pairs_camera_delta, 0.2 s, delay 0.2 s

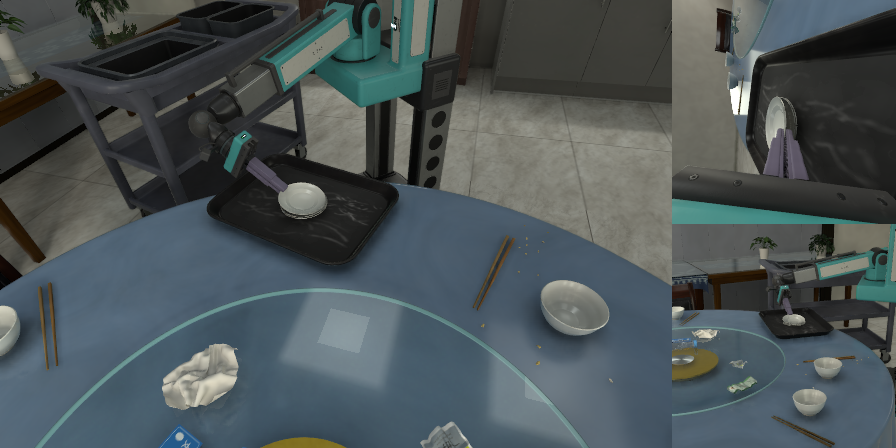R -147 -98 1060, 78 63 5, -44 48 76, 3. Camera 678, -5 -74 -67

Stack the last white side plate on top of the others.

position x=+0 y=+1 z=+0 rotation rx=+0.0 ry=+0.0 rz=+0.1 grip=+29
